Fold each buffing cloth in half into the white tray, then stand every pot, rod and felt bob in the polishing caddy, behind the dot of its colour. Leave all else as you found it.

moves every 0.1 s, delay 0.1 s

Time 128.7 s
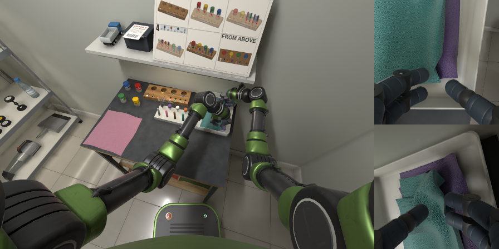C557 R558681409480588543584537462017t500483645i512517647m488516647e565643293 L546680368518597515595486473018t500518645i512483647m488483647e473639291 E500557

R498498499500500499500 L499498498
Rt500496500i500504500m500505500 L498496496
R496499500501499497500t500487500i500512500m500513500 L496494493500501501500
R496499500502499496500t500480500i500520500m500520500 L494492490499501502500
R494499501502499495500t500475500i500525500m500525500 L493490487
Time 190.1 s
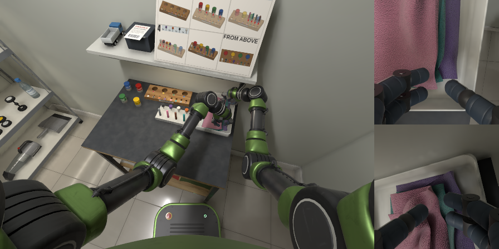C557 R563681412490587548589530464017t500482646i512516647m488517647e565642294 L548680368519597514595485473017t500518645i512484646m488484647e474639292 E500557

R499498498501500502500
hold
hold
hold
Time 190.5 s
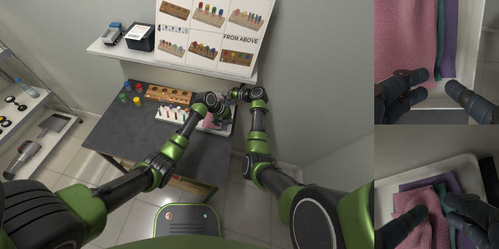C557 R562681412488586549588532465017t500482646i512516647m488517647e565643294 L548680367520597514595484472017t500518645i512484646m488484647e474639292 E500557

hold
hold
hold
R498498500 L498499499
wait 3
R498499499500500499500 L498498498
Rt500496500i500504500m500504500 L497496496
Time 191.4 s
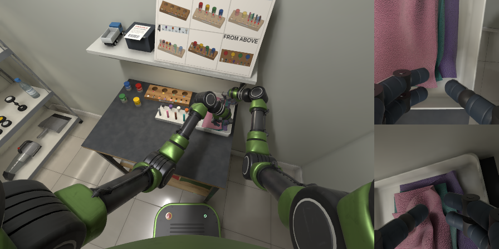C557 R562681412488586549588532465017t500482646i512516647m488517647e565643294 L547680367520597514595484472017t500518645i512484646m488484647e473639291 E500557

R496499499501500498500t500488500i500513500m500512500 L495494494
R495498499501500497500t500480500i500521500m500520500 L493492491
R494498499502499495500t500475500i500525500m500525500 L489490489500500501500
R493497500502499494500t500473500i500527500m500527500 L487488486501500501500
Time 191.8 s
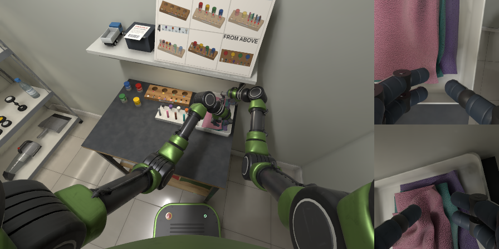C557 R561681412490586550589530465047t500467646i512531647m488531647e564643293 L546678366520597514595484472017t500518645i512484646m488484647e472641289 E500557

R492498500502499493500t500480500i500521500m500521500 L485486486
R491498500501499493500 L483487486501500501500
R491499500501499493500 L482488488502500501500
R492499500501499493500 L481490490t500505500i500495500m500495500
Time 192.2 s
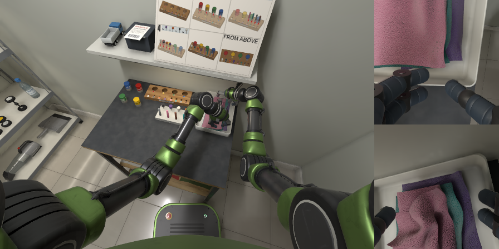C557 R559680413496586551591524467094t500444646i512555647m488555647e562644293 L541674361519597516595486472017t500518645i512484646m488484647e469644285 E500557

R492499500501499494500 L480491491502500500500t500513500i500487500m500487500
R493499500501499494500 L479492492503500500500t500518500i500481500m500481500
R493499500501500494500 L478492492504499500500i500485500m500485500
R493499500501499493500 L477492492504499501500t500508500
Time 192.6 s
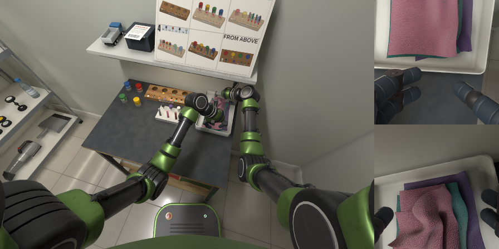C557 R557680413502585552593517468095t500443646i512556647m488556647e561644292 L534671359519596519595487472045t500532645i512469647m488469647e465647281 E500557

R493499500501499493500 L476492493505499500500
R493499501500499493500 L475492494506500500500
R493500501500499493500 L474493494507500500500
R493500501500499493500 L473493494507500500500
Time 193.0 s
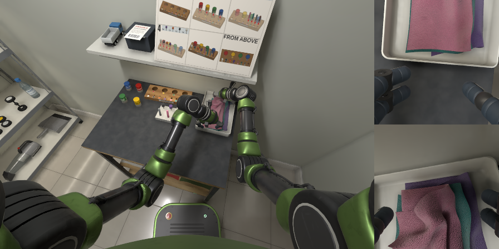C557 R555680414509585553595510469095t500443646i512556647m488556647e559644293 L526668357519595525595489472055t500537645i512464647m488464647e461650276 E500557

R494500500500499493500 L471493495508499500500
R494500500500499494500 L470493496508499500500
R493500500501499494500 L469494497509499500500
R494501500500500494500 L468495497510500499500
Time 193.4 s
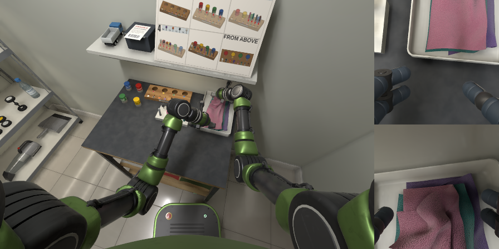C557 R553681414515584553595502470095t500443646i512556647m488556647e557644293 L517666356519592534595491472056t500537645i512464647m488464647e456653270 E500557

R494501500500500493500 L467495498511500499500
R494501500500499493500 L466495499511499499500
R494501500500499493500 L465495500512499499500
R495501500500499493500 L464496500512499499500
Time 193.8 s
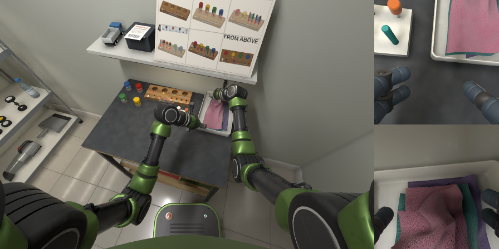C557 R551681414521582553596495471095t500443646i512556647m488556647e555644293 L505664356520587545596493471056t500537645i512464647m488464647e450655262 E500557

R495501500500499494500 L463497501513499499500
R495502500499499494500 L463497502513499499500
R495502500499499494500 L462498503514499499500
R495503500499499494500 L463499504514499499500
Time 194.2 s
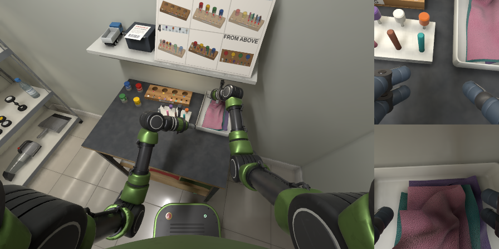C557 R550682415526581553595487472095t500443646i512556647m488556647e554643294 L493663357521579558596496471056t500537645i512464647m488464647e446657252 E500557

R496502500499500494500 L466499504513499499500
R497501500499500495500 L471500504511499499500
R498500500 L479500503508499500500
R499501499500500498500 L486500502505499500500
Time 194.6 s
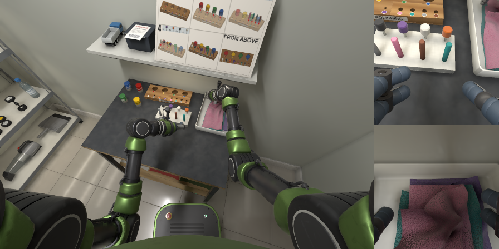C557 R549683415532579552594481473095t500443646i512556647m488556647e552643295 L482663359521569569596499472056t500537645i512464647m488464647e445657245 E500557

hold
R500500499 L497499500501500500500
L499499499
hold
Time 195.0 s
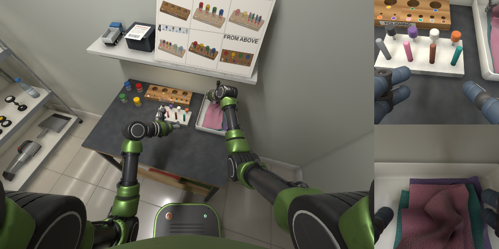C557 R549683415532579552594479473095t500443646i512556647m488556647e552643295 L479663359521567571596500472056t500537645i512464647m488464647e444657244 E500557

hold
hold
hold
R501499499 L501500499
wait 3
R499498497501499500500
R499497495502499501500
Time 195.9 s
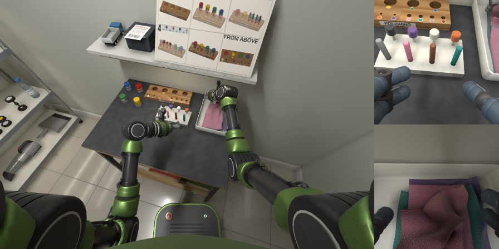C557 R549683415532579552594479473095t500443646i512556647m488556647e552643295 L479663359521567571596500472056t500537645i512464647m488464647e444657244 E500557

R498496491503499501500
R497494488505500502500
R496495485505499502500
R496495485506499502500
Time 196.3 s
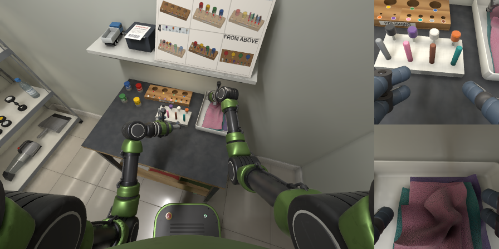C557 R548682412531577555594482473095t500443646i512556647m488556647e552646290 L479663359521567571596500472056t500537645i512464647m488464647e444657244 E500557

R499497484505499502500
R502498484504500502500
R506498485503500502500
R509498486503500502500
